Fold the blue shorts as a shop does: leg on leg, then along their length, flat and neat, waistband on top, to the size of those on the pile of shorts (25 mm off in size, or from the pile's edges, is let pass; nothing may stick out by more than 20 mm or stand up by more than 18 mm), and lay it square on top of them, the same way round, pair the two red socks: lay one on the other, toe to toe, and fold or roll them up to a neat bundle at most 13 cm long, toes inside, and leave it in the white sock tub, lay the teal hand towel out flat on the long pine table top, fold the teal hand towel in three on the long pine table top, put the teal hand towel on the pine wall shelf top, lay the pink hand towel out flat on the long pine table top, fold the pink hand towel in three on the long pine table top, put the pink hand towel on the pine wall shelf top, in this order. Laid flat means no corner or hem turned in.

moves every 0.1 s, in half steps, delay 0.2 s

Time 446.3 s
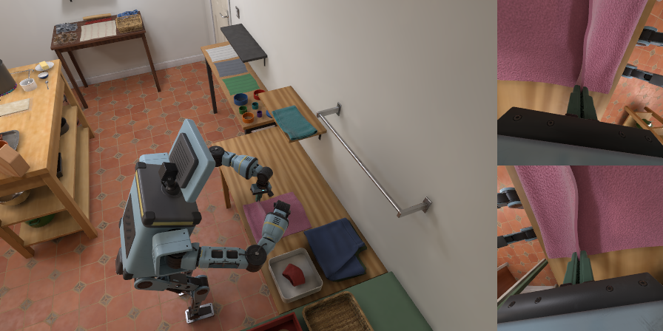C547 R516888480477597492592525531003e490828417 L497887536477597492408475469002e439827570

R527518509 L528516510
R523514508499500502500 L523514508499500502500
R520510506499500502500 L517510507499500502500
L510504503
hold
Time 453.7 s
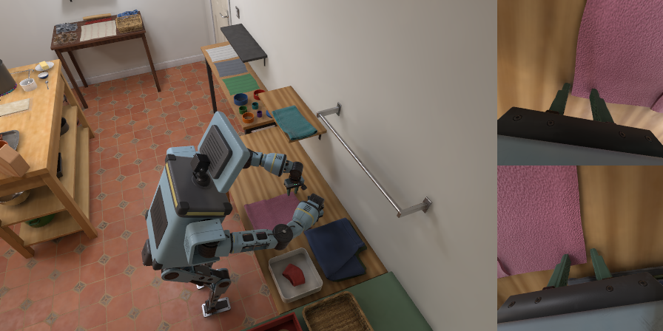C547 R567897498493600498594508533038e521829441 L549896553493600498406493467038e478827569

R500504500 L500506500
R500506500 L500504500
R498506499 L500506500
R498506499 L500506500
L500506500
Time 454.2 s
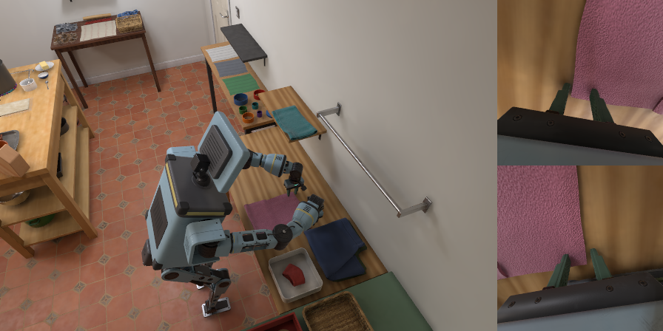C547 R567898498493600498594507533038e521830441 L549897553493600498406493467038e478828569

L498506499
R500506500 L498506499
hold
R498506499498500499494 L498506499498500499494
R496506498 L496506500
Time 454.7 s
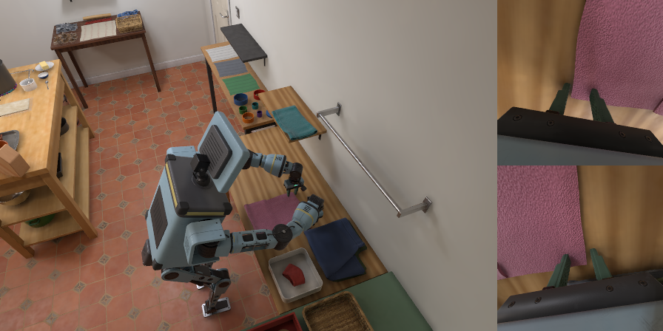C547 R567898498493600498594507533038e521830441 L549897553493600498406493467038e478828569

R495504497500500500490 L494506499500500500489
R495504497 L494506499
R496506498501500498493 L494506499500500500484
R495506497 L492506498
R495506497500500500494 L494506499500500500490
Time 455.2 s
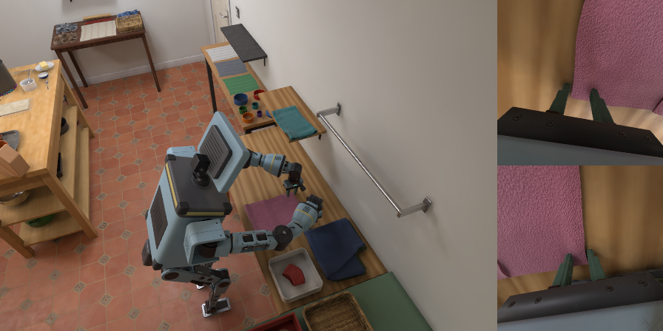C547 R566898497494600498594507533021e521830439 L547897553494600498406493467031e477829571

R495506497 L496506500502500501493
R495506497500502500495 L494506499501500503490
R494506499
R495506497499500502497 L496508500500500500496
R493506496 L492506498
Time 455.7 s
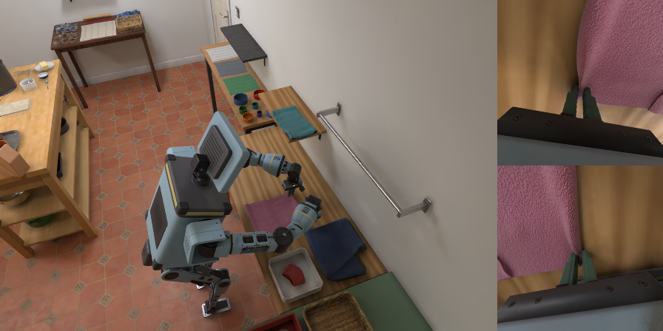C547 R564898497494600498594506532010e522831437 L546897552493600498406493467011e476829572

R495506497 L492506498
R492506498500500500500
L494506499
R496506498
hold
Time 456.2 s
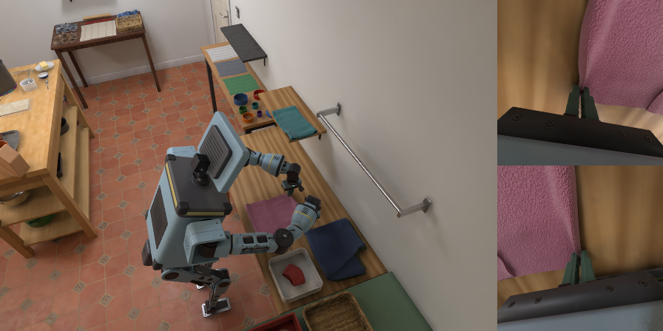C547 R563898497494600498594507533006e522831436 L545897552494600498406493467006e475829575

hold
L498508499
R498508499
L498506499
R498506499
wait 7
R496498498500500500500 L498498499500500500500
R496488498501500498500 L496488500499502497500
R497474496503500495500 L496474500501502494500
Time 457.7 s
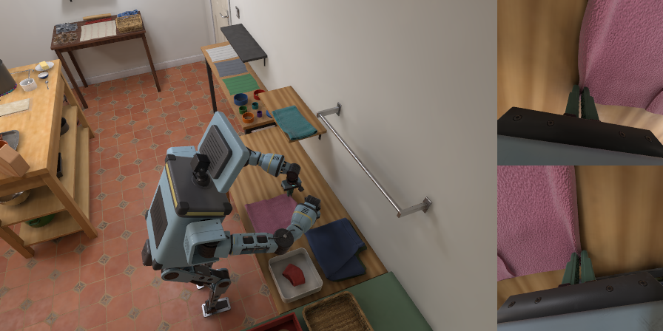C547 R563897496494600498594507533006e522831435 L545897552494600498406493467006e475829575

R495464497504500493500 L494464499502500492500
R491462495503500490500 L491464495505500491500
R488464496504500488500 L490466497506500489500
R487466495504500488500 L488466496504500488500
R485466494504500488495 L484466496505500487500
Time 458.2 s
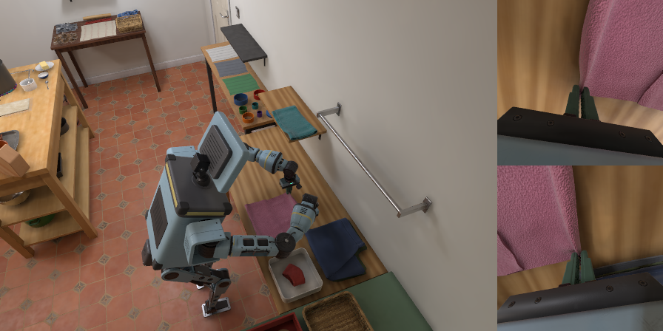C547 R561888495503600501594497533005e523828427 L542887551503600501405503468006e472826583

R483468493505500487500 L483468493505500487500
R481468492505500487500 L481468492504500488500
R480470494504500488500 L481470492504500488500
R480472494504500488500e501484471 L480472494504500488500e484482526
R479474493506500489500 L479474493504500488500
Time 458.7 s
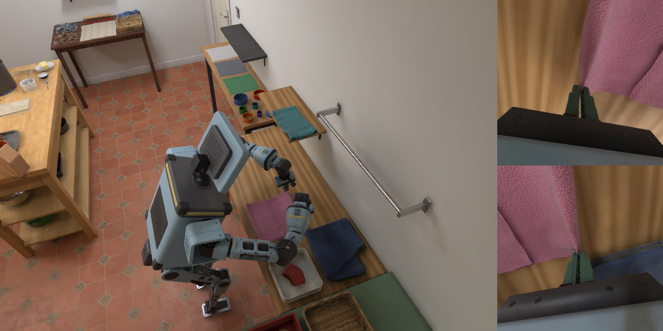C547 R556880494514599505593485533003e524825418 L538879550514599505406515468006e467823592

R478476491504500488500 L477476492504500488500
R475476491504500488500 L476476490504500488500
R473476491504500488500 L473476491504500488500
R472478490504500488500 L472478490504500488500
R472480490504500488500 L472482490506500489500
